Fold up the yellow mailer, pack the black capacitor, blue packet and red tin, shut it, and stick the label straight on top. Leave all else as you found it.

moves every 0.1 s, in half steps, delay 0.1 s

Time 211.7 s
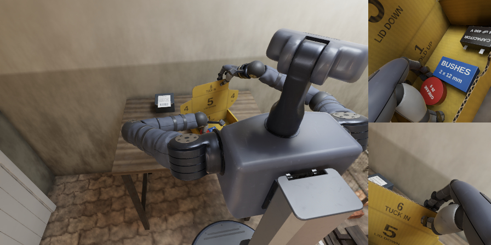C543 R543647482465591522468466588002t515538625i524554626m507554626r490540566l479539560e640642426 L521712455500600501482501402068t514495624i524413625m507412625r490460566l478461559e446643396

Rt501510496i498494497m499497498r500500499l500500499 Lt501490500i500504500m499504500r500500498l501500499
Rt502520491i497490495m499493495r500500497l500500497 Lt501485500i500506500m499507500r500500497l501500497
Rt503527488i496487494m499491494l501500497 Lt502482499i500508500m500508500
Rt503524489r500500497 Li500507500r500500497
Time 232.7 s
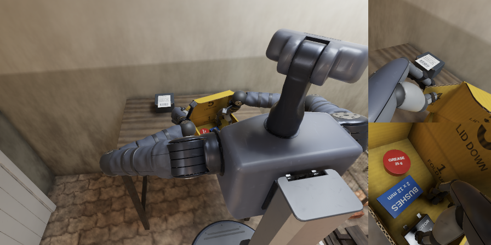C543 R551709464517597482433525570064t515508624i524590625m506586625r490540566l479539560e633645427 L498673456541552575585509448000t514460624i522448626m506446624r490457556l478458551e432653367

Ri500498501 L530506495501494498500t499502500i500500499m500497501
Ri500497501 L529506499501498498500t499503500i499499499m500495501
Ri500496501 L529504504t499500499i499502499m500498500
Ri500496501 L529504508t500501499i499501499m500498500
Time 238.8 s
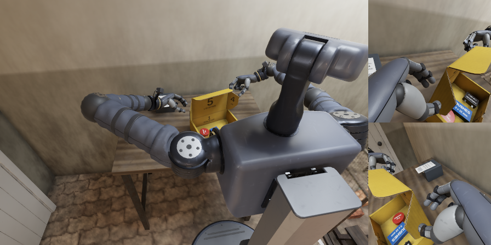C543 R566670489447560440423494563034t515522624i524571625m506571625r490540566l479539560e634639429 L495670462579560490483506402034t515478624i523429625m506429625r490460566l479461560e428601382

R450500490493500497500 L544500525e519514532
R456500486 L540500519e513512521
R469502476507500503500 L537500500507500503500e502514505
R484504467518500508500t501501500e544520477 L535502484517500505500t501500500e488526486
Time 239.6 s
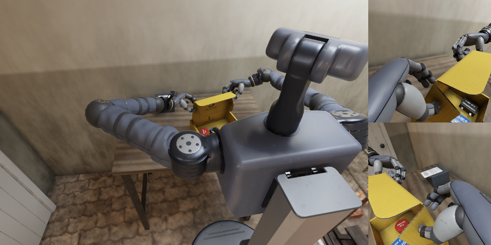C543 R556672478442566452424478561034t515522624i524571625m506571625r490540566l479539560e646647420 L509672461575566501481522404035t514478624i524429625m506429626r490460566l479461560e425615379

R514528456533500514500 L516528457535500510500
R514536462529500512500t501501500 L514534462533500510500
R514538467529500512500 L511536468530500511500
R512538471530500511500 L511538470530500511500t501499501
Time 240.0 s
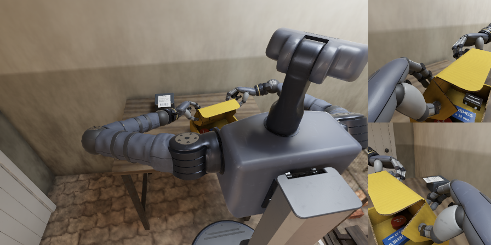C543 R559678470436570469427458553034t515523624i524572626m506571625r490540566l479539560e654655409 L512678453569570518478543412035t515478624i524428625m506429625r490460566l479461560e423633366

R510538472528500510500 L509538473527500509500
R507526483518500508500 L505526483517498505500
R502512494 Lt501499500
hold
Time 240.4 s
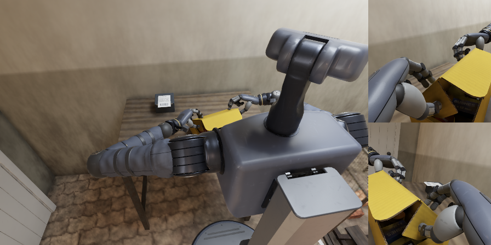C543 R561684466432570480430445545034t515523624i524572626m506571625r490540566l479539560e656660403 L513684448565570529476555420035t515478625i524428626m506429625r490460566l479461560e425645358

Lt501499499
R501500503498500499500t501498500i499501499m500503500 L499502502500500500500t500502499i500498500m500497500
R509492510494498498500t501497500 L495510511507500503500t500507499i500493500m500492500
R519482521491498496500t501495500i499503500m500504500 L493518521514500504500t500504500i500496500m500496500
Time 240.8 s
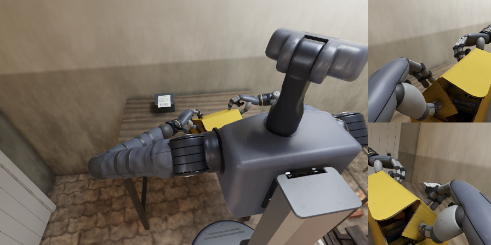C543 R561684466432570480430445546035t515522624i524573625m506572625r490540566l479539560e656660403 L513684449565570529476555420036t515479624i524428625m506428626r490460566l479461560e425645358

R531474535489498495500t501494500i500504500m500504500 L495524517512498503500t500507500i500493500m500495500
R538470544489500495500t500495500 L497524507t500505500
R536470543491500496500t499496500i501504500m500504500 L500524500t500505500
R528472531493502495500 L503522499i500500499
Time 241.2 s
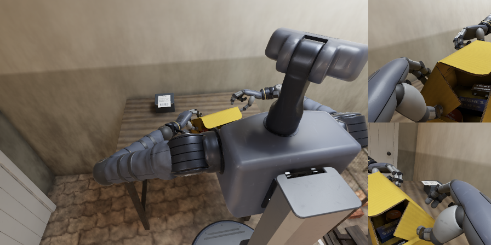C543 R568678474434571473428451549046t516516624i523577625m506577625r490540566l479539560e655654409 L511688452563569535475561424053t515487624i524417626m506421626r490460566l479461560e428653356

R506466496498508488500e530464500 L501518498t500499500i500499499m500501499
R485458459502514479500 L503516499t500495500i499503500m500504499r500500499l500500499
R469456435507520473500 Lt499491500i499507501m500507499r500500497l500500498
R462462430510524472500 Lt499490499i499509500m500508499l500500497
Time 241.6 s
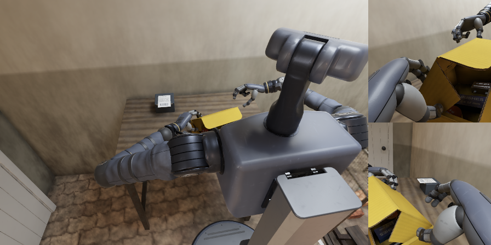C543 R568671471441577477426460554050t515514624i524579625m506580625r490540566l479539560e664644407 L511690452563569535475561425050t516482624i524415625m506419625r490460566l479461559e429654356

R458476439512522477500 Lt499498500i500505500m500505500r500500497
R457490452512520481500e517450507 Lt501500500r500500497l500500497
R457500458513518484500e501468513 Lt501502500i500501500m500502500r500500497
R458504461515518485500e488502512 Lt501503500l500499498
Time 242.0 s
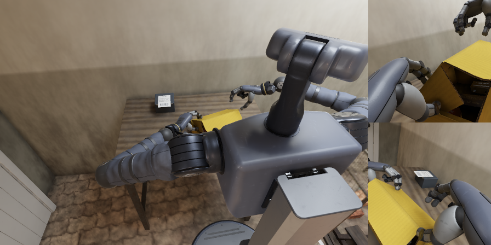C543 R561667460451587492429466562050t515514624i524579625m506580625r490540566l479539560e669635407 L512690452563569535475561425043t515478624i524418625m506422625r490460562l479461556e429654356

R457508462515518485500e473534513 Lt501504501i499500500m500501500r500499499
R451510462518520484500 Lt501505501l500499500
R445512460521524481500 Li500499500r500499501l500500501
R442512458524526480500 Lt500505500l500500502
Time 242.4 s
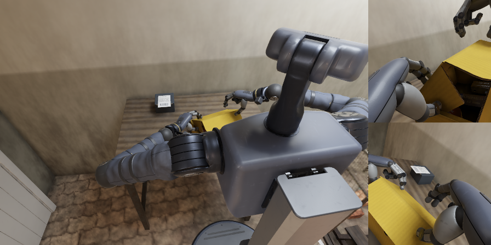C543 R551669451464593510434467568050t515514624i524579625m506580625r490540566l479539560e660644412 L512690452563569535475561425044t516479624i523418625m507422625r490459560l479460555e429654356

R442510456523526481500 Lm499500500r500500502
R458506467517518485500 Lt500506501l501501502
Lr500500502
R498502499 Lm500501500
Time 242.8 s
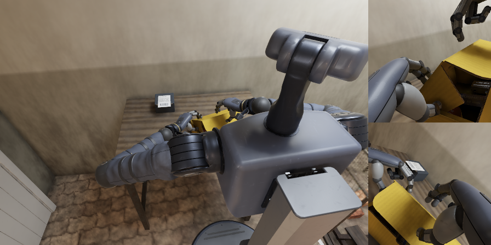C543 R541671443477593527441464572050t515514624i524579625m506580625r490540566l479539560e646653416 L511690452563569535476561425045t517478624i524417625m506421625r490459563l479461557e429654356

R504502502500502500500 Ll500500501
hold
R499500502500500500500 Lr500500501
hold
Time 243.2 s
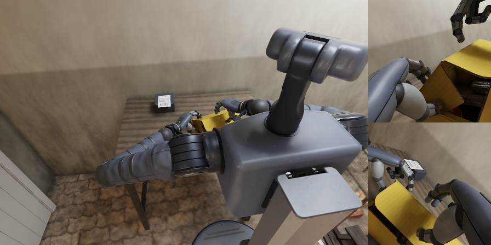C543 R541671443478593528442464573050t515514624i524579625m506580625r490540566l479539560e645653416 L511690452563569535475561424045t516479624i524417625m506421625r491459564l479461558e429654356

R500508506507500505500
R498520514515500511500
R496528520513502510500 L503508499
R493526521e501510492
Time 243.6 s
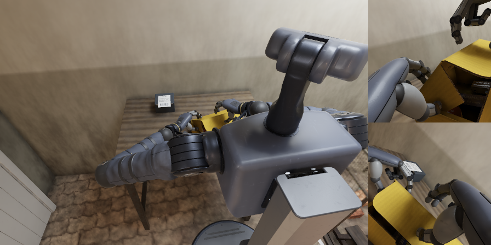C543 R541673445474591532443459571050t515514624i524579625m506580625r490540566l479539560e647656414 L511690452563569535475561424045t516479624i524417625m506421625r491459564l479461558e429654356

R490520524500500500500
R489514526495500496500t500501500 L502510501
R490510528493500495500
R489508530492500494500t500503500
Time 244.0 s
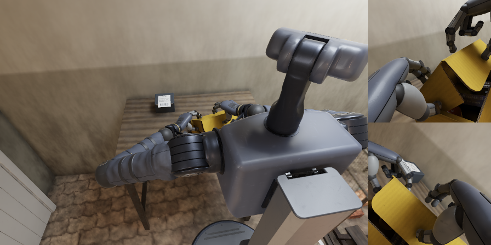C543 R539677449474591533444458571053t515512624i524579625m506580625r490540566l479539560e646656414 L511690452563569535475561424045t517478624i524417625m506421625r491459564l479461558e429654356

R493506523493500495500t500505500 L503510499
R496502514t499506500
Rt499507500
R498500504t499508500
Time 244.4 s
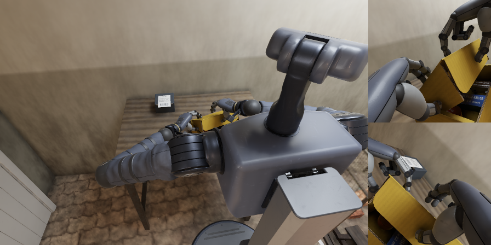C543 R537678453477593529442463573054t515510625i524579625m506580625r490540566l479539560e643655417 L511690452563569535476561425045t517478624i524416625m506420625r491459564l479461558e429654356

hold
R499510502t499509499 Lt498507500i500501500
R503522499t500509499
R504534495500498500500t501509499
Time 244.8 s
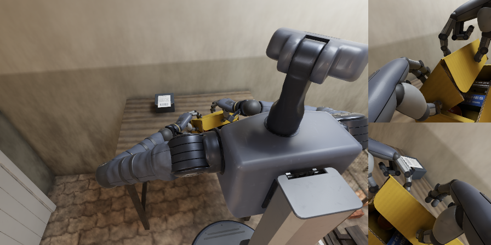C543 R538679453477593529442463573052t514513624i524579625m506580625r490540566l479539560e643656416 L511691452563569535476561425045t517478624i524416625m506420625r491459564l479461558e429654356

R505538493 L502510501
R505538493
R504538491
R505534487497500497500t501504500e506508492 Lt498511501i500504500m500499500r499501502l500500502
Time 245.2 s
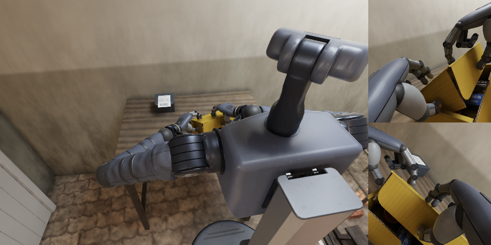C543 R538685451477593529442463572048t515516624i524580625m506580625r490540566l479539560e645658413 L512691452563569535475561424043t517477623i524416625m506421625r491459564l479461558e429654356

R509528480492500494500e505500498 Lt497513501
R507524479487500490500t500503501i499498501m501498500 Lt497514501r500500501l500500501
R505526478479498483500i499496500 Lt496516501
R503530484474498478500t499500500i499494500m501494499 Lt496517501
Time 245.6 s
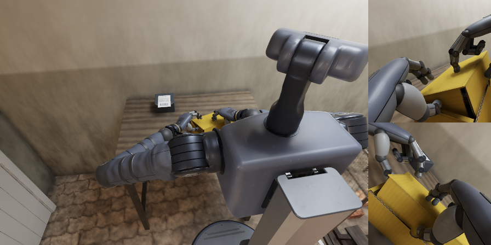C543 R540690448481595524440469574050t516518624i524583626m506584626r490540566l479539560e644658414 L512691452563569535475561424042t517478623i524420625m506421625r490460566l479461560e429654356

R499534493471500477500t500497500i500494500m501493499 Lt495518501
R500530496474500480500t500496500i500493500m501491499 Lt495519501
R502520496m500491499 Lt495519501
R502508501i500496500 Lt495520501
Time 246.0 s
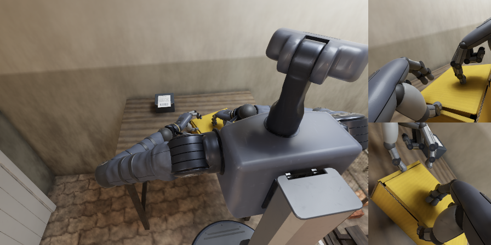C543 R540695445494599508437490577047t515516625i523579626m507578625r490540566l479539560e640656418 L511690452563569535475561425045t516480624i524420625m506421625r490460566l479461560e429654356

Rm500499500 L502514501499500502500t495521500
Rm500503501 Lt495522500
Rm500504501 Lt495518500m500501500
R500496500i500497499 L494500498499498502500t498503500i500505500m500505500
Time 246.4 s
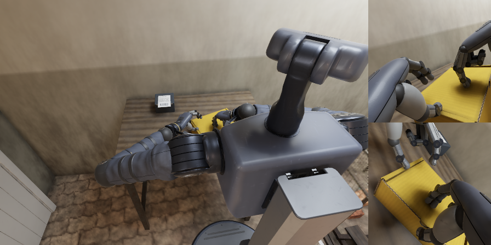C543 R540695445494600507437491577047t515515625i523578626m507576625r490540566l479539560e639656418 L512690452563569535475561425046t516481624i524420625m506421625r490460566l479461560e428653356

R500484500 L484476497499494502500t499499500i500506500
R502470505i501500499 L465468511504486506500t499498500m500505500
R504462510498500499500t500502500i500501500m500499500 L446478529509478510500t500496500i500505500m500505500
R513468521499502497500t500504499i500499500m500498499 L436496543511470515500t500496500i500505500m500505500
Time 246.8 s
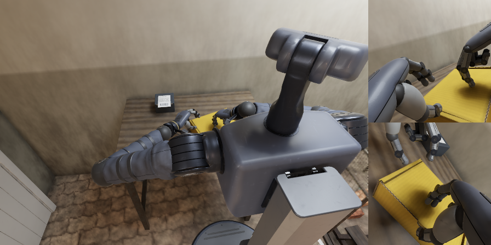C543 R541691446494600507437491577047t515515625i524576625m507579625r490540566l479539560e640654419 L506686454558571540478561424040t515481625i524426625m506426625r490460566l479461560e426651353

R519478536499504497500t500509499i499496500m500496499r500500498l500501498 L435504551511468515500t500496500
R526490546496506498500t500502500i500500501m500499500r499500500l501500500e514476508 L436506553511468515500i500501500
R527494548496506498500t500507499i500497500m500496500r500500499l500500499 L435506555511468515500t501489498i499504499m500505499r500500498l500500498
R526494546496506498500t499500500i500499500r500500501l500500501 L434506553513468516500t500496499i500502500m500502499r499500500l501500500
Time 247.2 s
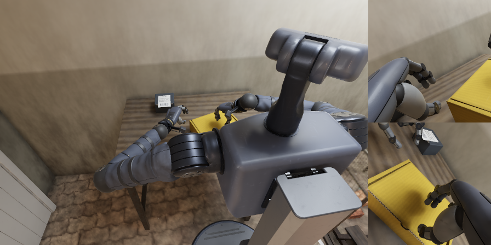C543 R545687454496600505440494580040t515521624i523575625m507576625r490540565l479539559e642649421 L491686465539573557488565425031t515477625i524430625m506431625r490460566l479461559e430658351

R526492546496506498500t500504500i500497500m500498500 L435506551513468516500t500501500i500500501m500499500r500500501l500500501e531538504
R526492546497506497500t501509498i500495499m500496499r500501498l500500498 L437506552510468517500r500500501l500500501e532538511
R524494545497506497500t500501500i500499500m500499500r500500501l501500500 L436504553510468517500i500499500e539542516
R522496540t500505499i500497499m500496499r500500499l501500499 L440508551511468515500e543544516
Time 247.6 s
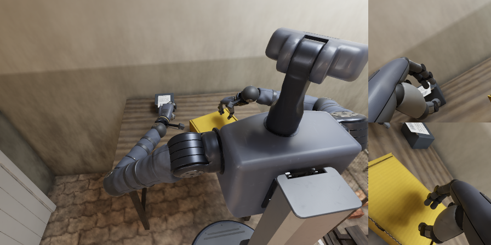C543 R550685462498600503443496582032t515525624i523571625m507573625r490540565l478539559e644646422 L478687475518571568496569428029t515475624i524431626m506431625r490460566l479461560e435664353

R519496532498504499500t499496502i500500501m500498501r500500501l500500502 L444506546512470514500
R511496520t500503500i500499500m500498500l500500501 L461504531507480509500
R505498509t501511497i500495499m499495499r500500498l500500498 L483502515502490505500
Rt500498500i501500500m500500501r500500501l501500500
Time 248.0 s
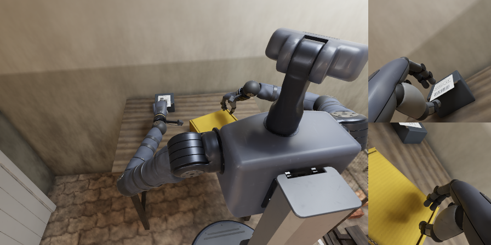C543 R554684469499600501445498584028t515526624i523570625m507569625r490540565l479539559e644644422 L466689484498567574503574433030t515476624i524431625m506431625r490460566l478461560e443671356

Ri500501501m500501501r500500501l500500501
hold
hold
L502510512515500500500t500499500
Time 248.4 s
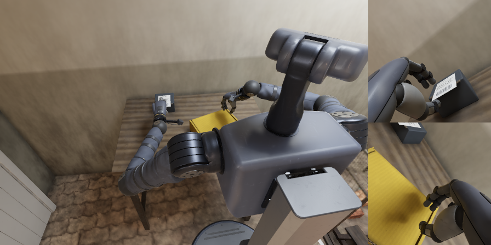C543 R554684469499600501445498583029t515526624i524569626m506569625r490540566l479539560e644644422 L466688485496567574504574433030t515476624i524431625m506431625r490460566l478461560e444672357

L499522523528500501500
L498538525525500502500t500495499i500502499m500502499
L495538526521498502500t500498500i500502500m500502500e702570535
L502534527514498502500t500497500e657532549
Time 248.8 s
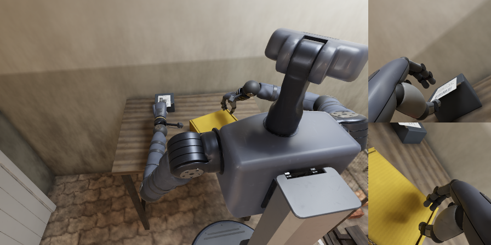C543 R554684469499600502445498583030t515525624i523569626m506569625r490540566l478539560e644644422 L465691489496556583503583444028t515474624i523431625m506431625r490460566l478461560e466686357

L503518529t501493499i500503500m500503500r500500497l501500498e584502548
L498504532t500499500i500501500m501500500r499500500l501500500
L495500533t500494498i500503499m500503499r500500499l500500499
L498500525t499504501i500500501m500500501r500500502l500500501
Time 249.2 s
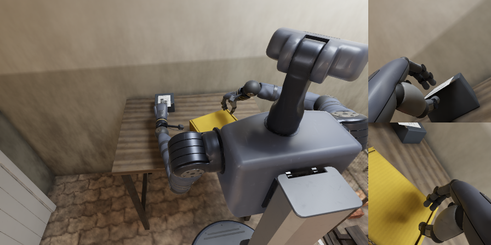C543 R554684469499600502445498583030t515525624i523569626m506569625r490540566l478539560e644644422 L465696496495550586502586450020t516469623i524434625m506434625r490460564l479461558e488689366

hold
Lm500499501r500500501
Lt500501501i500502500m500501500
Lt500495500i500507499m500506499
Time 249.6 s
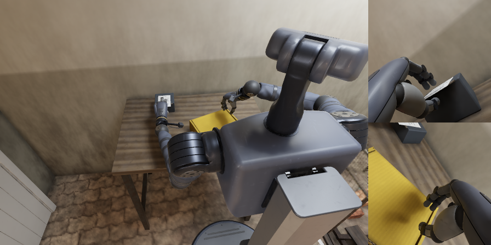C543 R554685469499600501445498583030t515525624i523569626m506569625r490540566l478539560e644644422 L465696499495550586503586450023t515472624i524434626m506434626r490460566l479461559e488688370

Lt500494500m500506500
R500500500 Lt500494500i500506500m500505500
Lt500495500i500504500m500505500
Lt500495500i500505500m500505500
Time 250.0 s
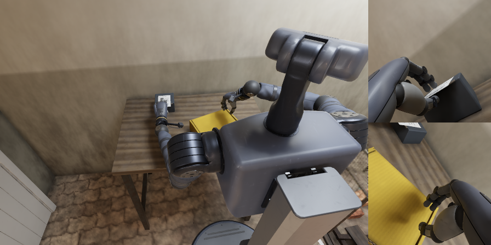C543 R554684469499600501445498583030t515525624i523569626m506569625r490540566l478539560e644644422 L465696499495550586503586450012t515467625i524441625m506439625r490460566l479461559e488688370

Lt500495500i500506500m500505500
Lt500495500i500505500m500505500
Lt500495500i500505500m500505500
Lt500496498i499503499m500501499
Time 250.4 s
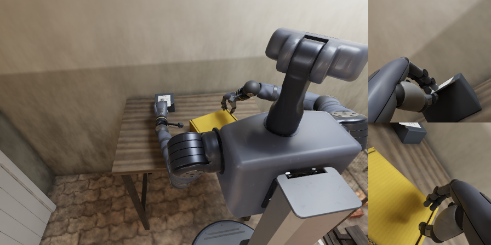C543 R554684469499600502445498583030t515525624i523569626m506569625r490540566l478539560e644644422 L465696499495550586503586450001t515462625i524446626m506446626r490460566l479461559e488688370

Lt501489495i498506497m500503497r500500498l500500498
Lt502483493i498508496m500506496r500500497
Lt502482493i498507496r500500497l501500497
L500502500500500500500r500500497
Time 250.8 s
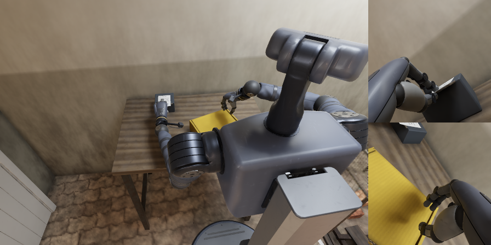C543 R554684469499600502445498583030t515525624i523569626m506569625r490540566l478539560e644644422 L465696499495550586503587450000t515461624i523449626m506448624r490460564l478461558e488688370

L500494500i498508496m499505498r500500497l501499497
L500482500t502485494r500500497
L499466502
L498452499t502487495i498509496r500499497l500500498
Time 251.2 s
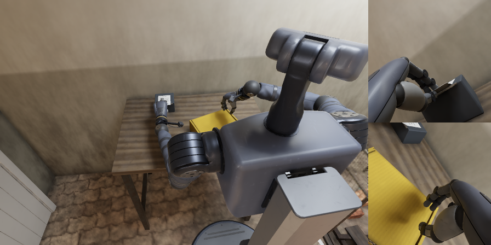C543 R554685470499600501445498583030t515525624i523569626m506569625r490540566l478539560e644644422 L465693499495550586503587450000t515458623i524447626m506447625r490460560l479460555e485688369

L499436497
L500422494
L515428485501510498500m499507496r500499498l500499498
L537448470501522498500
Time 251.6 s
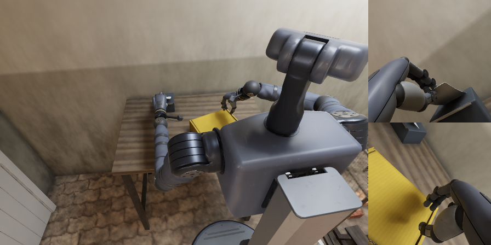C543 R554684469499600502445498583030t515525624i523569626m506569625r490540566l478539560e644644422 L465681499495550586503587450000t515458623i524448625m506447625r490459558l479460553e469684366

L556468461498532499500
L565486458498536499500r499499499l500499499
L567496459499538497500
L567500459499538497500
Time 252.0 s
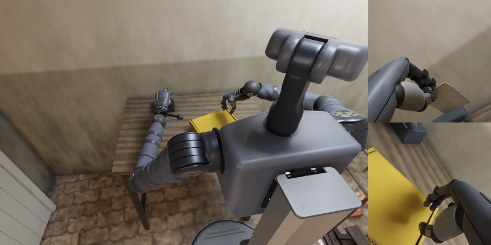C543 R554684469499600502445498583030t515525624i523569626m506569625r490540566l478539560e644644422 L478674490516551585492586450000t515458623i524448625m505447625r490458556l478458551e451676360

L565500458499538497500
L567500459499540497500
L566498461499540497500e494498498
L566498461499538497500
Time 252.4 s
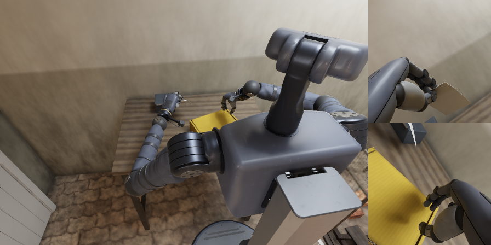C543 R554684469499600501445498583030t515525624i523569626m506569625r490540566l478539560e644644422 L491674482536551578481586452000t515458623i524448625m505447625r490458556l478458551e448675358

L568500462499538497500
L566500461498538499500
L566498461498538499500
L566500461499538497500
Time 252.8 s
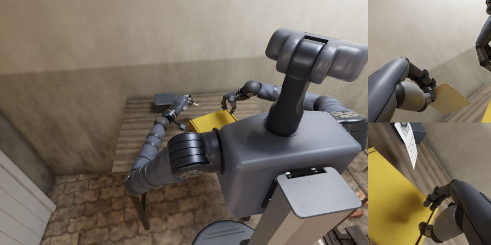C543 R554684469499600502445498583030t515525624i523569626m506569625r490540566l478539560e644644422 L508673472559551562468586459000t515458623i524448625m505447625r490458556l478458551e447674360

L568500462499538497500
L570500462499538497500
L568498463499538497500
L562500465498536499500
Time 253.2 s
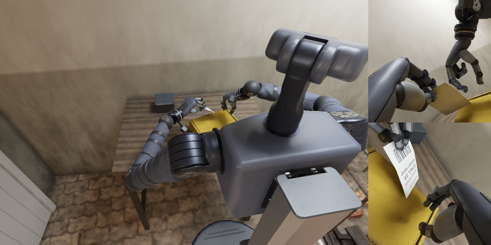C543 R554684469499600502445498583030t515525624i523569626m506569625r490540566l478539560e644644422 L523673463575550543460586469000t515458623i524448625m505447625r490458556l478458551e449674365

L545500476498526499500e517502522
hold
L503500497i497509496r500499500
hold
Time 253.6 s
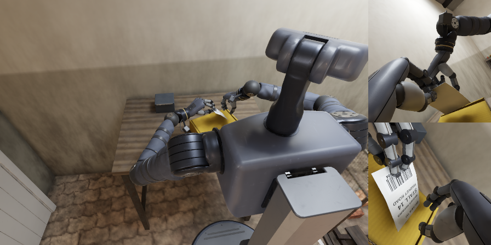C543 R554684469499600501445498583030t515525624i523569626m506569625r490540566l478539560e644644422 L531673459581550531456586475000t515458623i524448625m505447625r490458556l478458551e452674368

hold
L502506501504496502500
L504518500509492504500
L504526500509490504500
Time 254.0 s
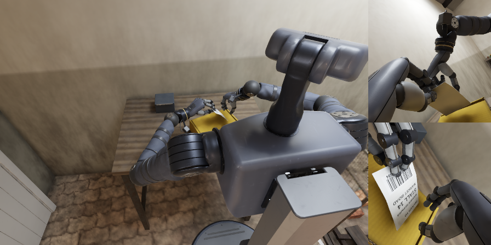C543 R554685469499600501445498583030t515525624i523569626m506569625r490540566l478539560e644644422 L531674459580550533456586475000t515458623i523448625m505447625r490457556l478458551e452675367

L501526498
L494526498
L489526495
L485528494
